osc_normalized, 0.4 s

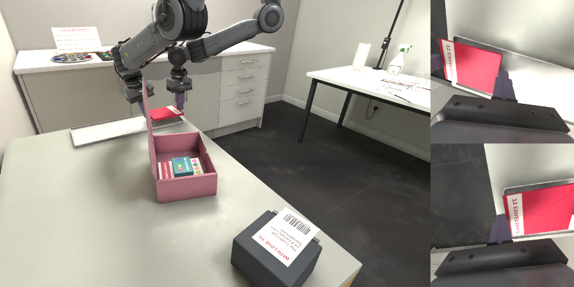R 309 -89 53, 1 1 -100, 56 83 1, 0. L 392 37 51, -11 -16 -98, 55 81 -20, 0. Base. Camera -140 766 441, 27 -82 -51, -94 -33 4

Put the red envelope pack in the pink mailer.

[-0.334, -0.122, 0.172, 0.001, -0.007, 0.242, 1.00, -0.451, -0.056, 0.175, -0.003, -0.004, 0.246, 0.98, 0.000, 0.000, 0.000]
